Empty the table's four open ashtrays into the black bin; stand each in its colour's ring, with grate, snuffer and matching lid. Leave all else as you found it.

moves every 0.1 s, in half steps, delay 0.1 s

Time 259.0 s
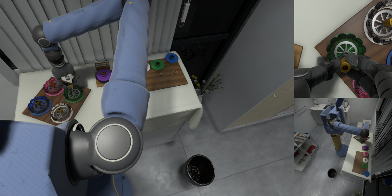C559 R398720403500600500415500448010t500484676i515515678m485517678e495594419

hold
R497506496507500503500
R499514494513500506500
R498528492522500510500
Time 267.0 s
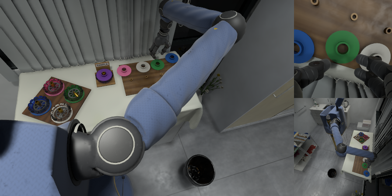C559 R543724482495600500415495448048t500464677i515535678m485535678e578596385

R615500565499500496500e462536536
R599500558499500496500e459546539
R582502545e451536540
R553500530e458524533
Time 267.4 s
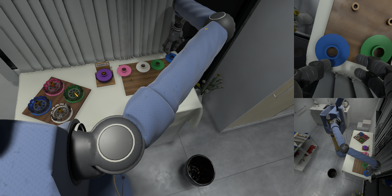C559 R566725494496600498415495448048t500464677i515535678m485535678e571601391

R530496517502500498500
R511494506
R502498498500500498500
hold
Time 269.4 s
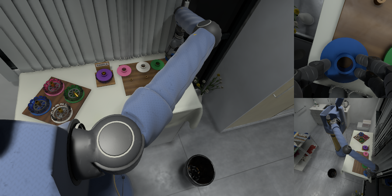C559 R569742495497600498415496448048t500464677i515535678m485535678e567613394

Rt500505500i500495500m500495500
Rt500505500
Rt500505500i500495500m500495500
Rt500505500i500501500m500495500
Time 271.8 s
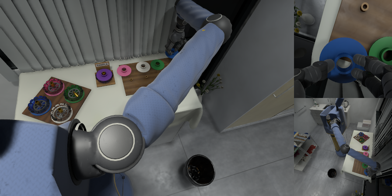C559 R563726492497600499415497448034t500472676i515529678m485528678e574601389

R388486441i500493498m500492498
R377492433e512492489
R374494429t500509497
R369494428
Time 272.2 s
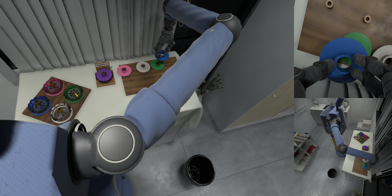C559 R539724479497600499414497448034t500472676i515529678m485528678e578598385

R371494428
R372494430e484502513
R372496430e477500519
R370494430e470500524
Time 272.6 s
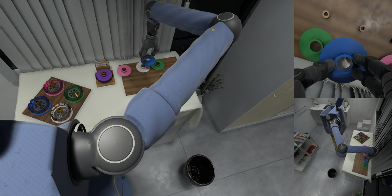C559 R512723465498600499414497448033t500472676i515529678m485528678e576598386

R367494428e467502527
R370494430
R372494430
R372494432e450506536
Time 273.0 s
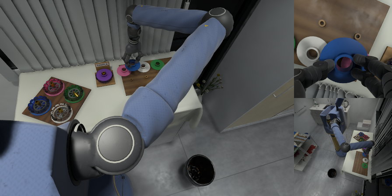C559 R485722451497600499414497448033t500472676i515529678m485528678e569598393

R372494430t500508498i500494499m500494499e441500540
R372492430m500493498e435502542
R372492430t500509497i500493498m500492498e429504543
R372494430e417510545
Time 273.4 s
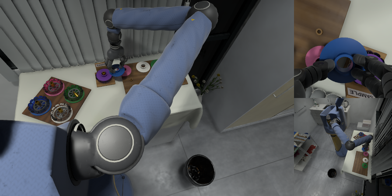C559 R458722437497600498414497448034t500472676i515529678m485528678e554598402

R372494430e411508544
R372494430e409510543
R374494429e402508540
R372492432t500507498i500494499m500493498e395508537
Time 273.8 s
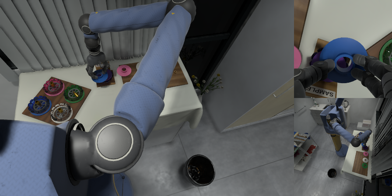C559 R431720423497600498414497448033t500472676i515529678m485528678e533598411

R374496429500500500500t500508498i500493499e386508533
R372494430t500509498m500492498
R372492430t500506499i500495499m500495499
R372492430e382510519
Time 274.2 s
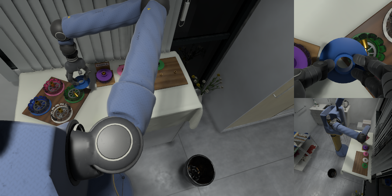C559 R405720409498600498414497448034t500472677i515529678m485528678e508600418

R372494430t500506498e372508513
R374494429t500507498m500494499e375506507
R372494430
R374494429
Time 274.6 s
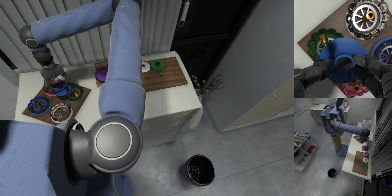C559 R378719395498600498414497448034t500472677i515529678m485528678e479601419

R374492431e369504485
R390496438m500494498e382470479
R406494447e395462474
R435496462t500508498i500494499m500493498e431464479
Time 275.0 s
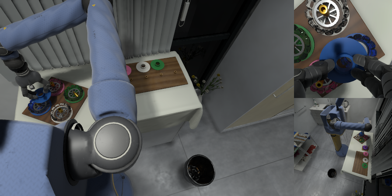C559 R354719382498600498414497449034t500472677i515529678m485528678e452596415

R461494477t500509497i500493498e451462481
R484496491m500492498e480472490
Re500488498
Rt500506498i500495498m500495498
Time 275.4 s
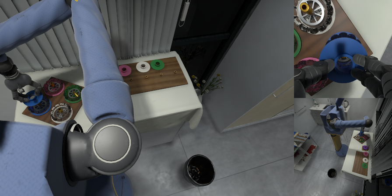C559 R349718379497600498414497448033t500472677i515529678m485528678e445590412

Ri500495499
hold
hold
R497500496
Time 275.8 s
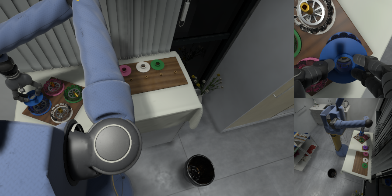C559 R349718380497600498414496448034t500472677i515529678m485528678e446590412

hold
hold
hold
R499512496
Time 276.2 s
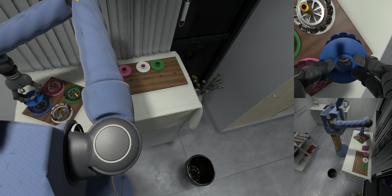C559 R349718379497600498414497448034t500472677i515529678m485528678e445591412

R499530496
R497550495
R497560495
R497554496
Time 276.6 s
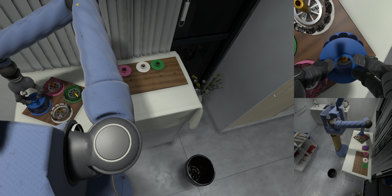C559 R349728379497600498414497448034t500472677i515529678m485528678e444598413

R500538498t500507498m500494499
R499522496t500508497i500494498m500493498
R499512496t500506498i500495499m500495499
hold
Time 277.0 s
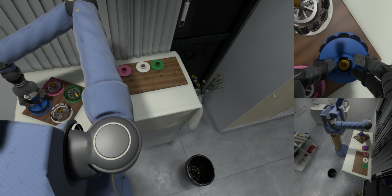C559 R349734379497600498414497448034t500472676i515529678m485528678e443602413

R500500498
hold
hold
R500496498t500504499i500497499m500497499
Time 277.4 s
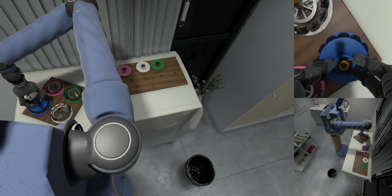C559 R349735379497600498414496448034t500472676i515529678m485528678e443603413

Rt500501500i500499500m500499500
R499496496t500499500i500501500m500501500
Rt500498500i500503500m500503500
Rt500497500i500504500m500504500
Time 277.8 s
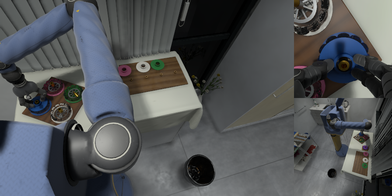C559 R349734379497600498414497448037t500470677i515530678m485529678e443602413

Rt500494500i500505500m500505500
Ri500503500
R500490498
R500478498e500482498
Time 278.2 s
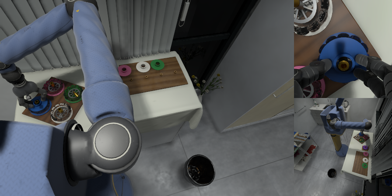C559 R349734379497600498414497448047t500465677i515534678m485534678e443602413

R500454500m500501500
R502430500
R516426507
R534440520
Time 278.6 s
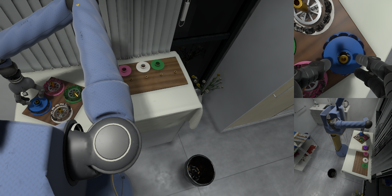C559 R350722380497600499414497448048t500464677i515534678m485534678e446593413

R561464539e575470516
R588488554e596482520
R607502564e612494521
R614506569e624496518
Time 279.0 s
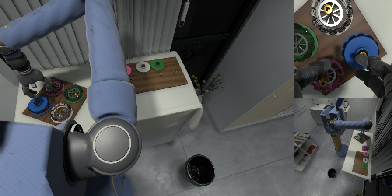C559 R367718390497600498414496448048t500464677i515534678m485535678e465589417

R616506571e625496512
R616504571e624496506
R616506571e622496500
R614506569e617498495
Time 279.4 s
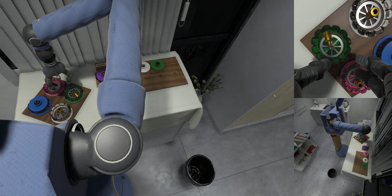C559 R392719405496600498414496448048t500464677i515534678m485535678e492587418

R614506571e612500490
R614506571e613502486
R614506571e606500481
R614504571e604500477
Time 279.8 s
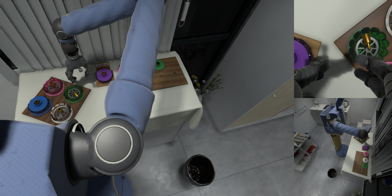C559 R417721421496600498414496448048t500464677i515534678m485535678e516587415

R614504569e597500475
R614504571e593504473
R614506571e586502471
R616504571e580504470
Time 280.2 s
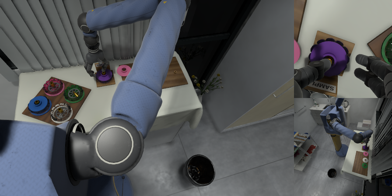C559 R442723436496600498414496448048t500464677i515534678m485535678e536586409

R616506569e570508472
R614504571e564506473
R605506565e554506475
R588502554e541506480
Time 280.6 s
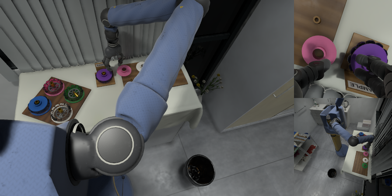C559 R466725451496600498414496448048t500464677i515534678m485535678e550587402

R567500540
R542498526
R521498512
hold
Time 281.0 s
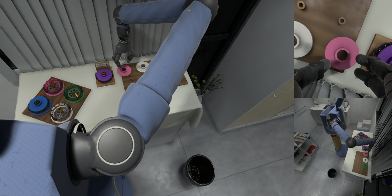C559 R476725457497600498414496448048t500464677i515534678m485535678e555588400

hold
hold
hold
hold
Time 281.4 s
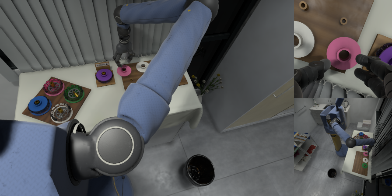C559 R477725457497600498414496448048t500464677i515534678m485535678e555588400

R498496498
hold
hold
R497496496
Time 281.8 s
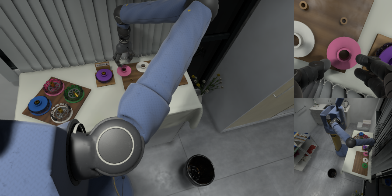C559 R476725457497600498414496448048t500464677i515534678m485535678e555587400

R497500496
R497512496
R497530496
R496554499
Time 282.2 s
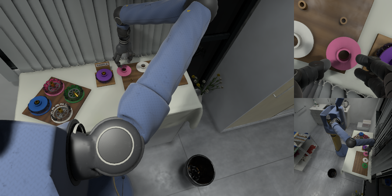C559 R476728457497600498414496448048t500464677i515534678m485535678e554590401

R496568499e485542515
R496558499e486538513
R497538496e497542507
R497520496e508542500
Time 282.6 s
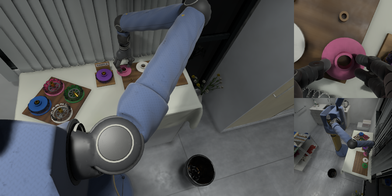C559 R476741457497600498414496448048t500464677i515534678m485535678e552597403

R499512496e510532498
Re506520499
hold
hold
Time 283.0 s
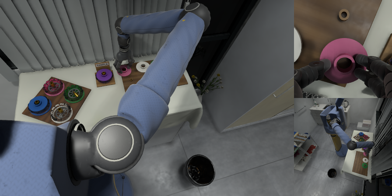C559 R476742457497600498414497448048t500464677i515534678m485535678e553601403

hold
hold
Rt500505500i500494500m500495500
hold
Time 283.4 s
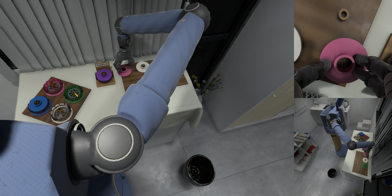C559 R476742457497600498414497448046t500465677i515534678m485534678e553601403

Rt500505500m500495500
Rt500505500i500499500m500495500
Rt500505500m500495500
Rt500501500i500498500m500499500
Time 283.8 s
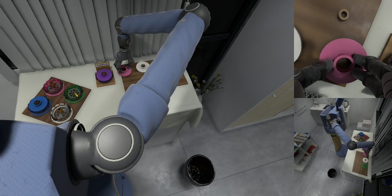C559 R476742457497600498414497448037t500470677i515530678m485529678e553601403

Rt500504499i500495499m500497499
Rt500505498i500494498m500496498
Rt500506498m500495499
Rt500506498m500495499
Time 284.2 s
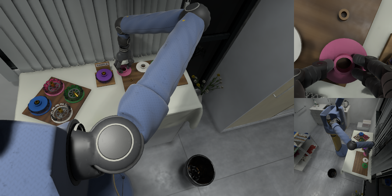C559 R476742457497600498414497448035t500471676i515528678m485529678e553601403

Rt500507498i500495499m500494499
hold
Ri500494499
Rt500508498
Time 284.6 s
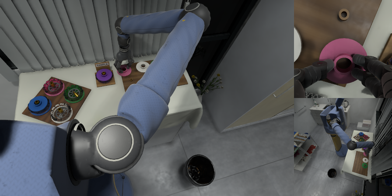C559 R476742457497600498414496448035t500471676i515528678m485528678e553601403

Rm500494498
hold
hold
R500484498
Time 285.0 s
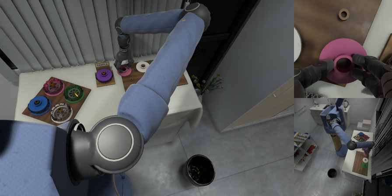C559 R476742457497600498414496448035t500471676i515528678m485528678e553601403

R500466498m500493498
R497436496t500509497
R491412494
R473400487i500493498m500492498e497448495
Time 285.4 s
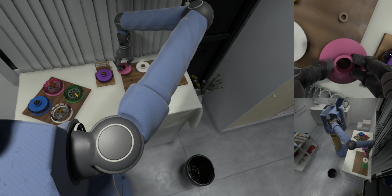C559 R475731457497600499414497448034t500471676i515528678m485528678e556595401

R451402479e482446502
R418426469e458464516
R392458460e440484528
R374484452e422500538
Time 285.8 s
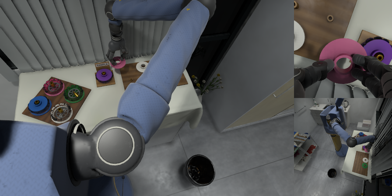C559 R460716451497600499414497448034t500471676i515528678m485528678e548587403

R369496448e412508540
R367502445e408510539
R367502447e405510535
R369500447e398510532
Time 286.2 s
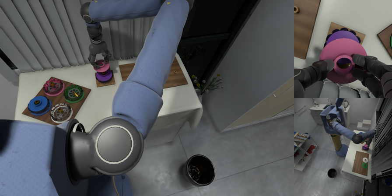C559 R433716441498600498414497449034t500471676i515528678m485528678e529587411

R367500445e398516530
R367500447e395518527
R367502447e388516522
R367502447e385514517
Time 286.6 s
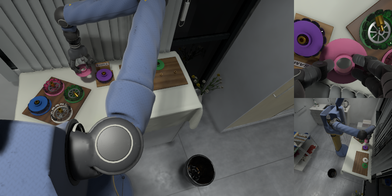C559 R405717431498600498414497448034t500471676i515528678m485528678e505589417

R369502447e382518511
R369502447e385518507
R374502450e384518501
R385500454e395516496
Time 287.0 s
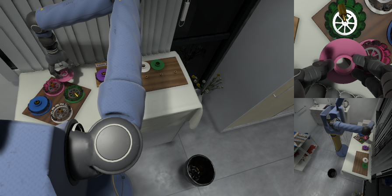C559 R378718421498600498414497448034t500471676i515528678m485528678e479592418

R402500460e415514494
R433500471
R460498482
R482498491
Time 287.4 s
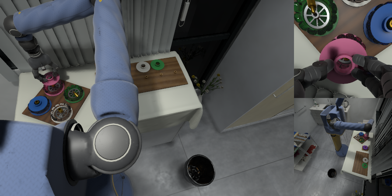C559 R362719415498600498414497448034t500471676i515528678m485528678e465594417

hold
hold
R497512495
R495528493
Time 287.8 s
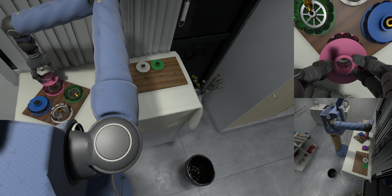C559 R362719414497600498414497448034t500471676i515528678m485528678e464594417

R495550493
R497560495
R499556494
R500538498e494524501
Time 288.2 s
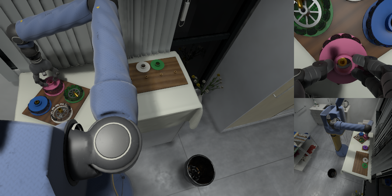C559 R361731413497600498414497448034t500471676i515528678m485528678e462603418

R500522498
R499512496
R499506496
hold
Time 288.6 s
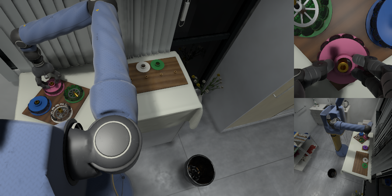C559 R361735413497600498414497448034t500471676i515528678m485528678e462604418

hold
hold
hold
hold
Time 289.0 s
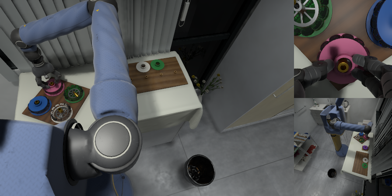C559 R361735414497600498414496448034t500471676i515528678m485528678e462604418

hold
hold
Rt500506498i500496499m500495499
R499496496t500501500i500499500m500499500
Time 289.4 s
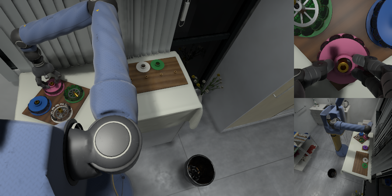C559 R361735414497600498414496448034t500471676i515528678m485528678e462604418

Rt500499500i500501500m500501500
Rt500498500i500503500m500503500
Rt500497500i500504500m500504500
Rt500495500i500505500m500505500
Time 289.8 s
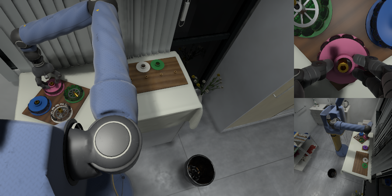C559 R361735413497600498414497448039t500469676i515530678m485531678e462604418

Rm500503500
R498490498m500502500
R498478498
R500456498
